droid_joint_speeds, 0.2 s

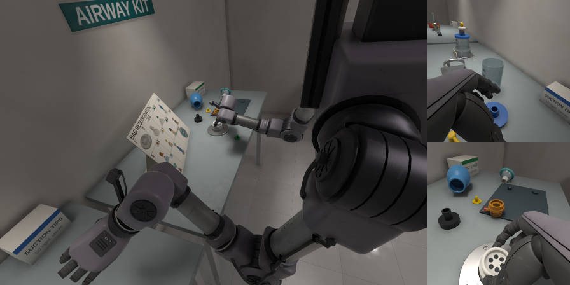R joints 10 18 93 -15 -78 101, 538 -477 50, 49 8 -87, 2 -100 -9, 26, tips 15 16 124, 23 70 125, 5 45 63, -12 43 56, -28 40 51. L joints 15 0 127 -25 -93 76, 519 341 243, 64 -19 -74, -28 -96 0, 96, tips 15 12 123, 26 -105 124, 5 -106 125, -16 -106 122, -40 -102 103. Torso joints 399. Base. Camera 138 433 654, 35 -72 -60, -93 -35 -12

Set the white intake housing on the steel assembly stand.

[0.00, 0.00, 0.00, 0.00, 0.00, 0.00, 0.88, -0.009, -0.033, 0.009, 0.000, 0.029, 0.009, 0.000, 0.000, 0.000, 0.000, 0.000, 0.000, 0.000, 0.000, 0.000, 0.00, 0.00, 0.00, 0.00, 0.00, 0.00, 0.00, 0.000, 0.000, 0.000, 0.000, 0.000, 0.000, 0.000, 0.000, 0.000, 0.000, 0.000, 0.000, 0.000, 0.000, 0.000, 0.000, 0.000, 0.000, 0.00]
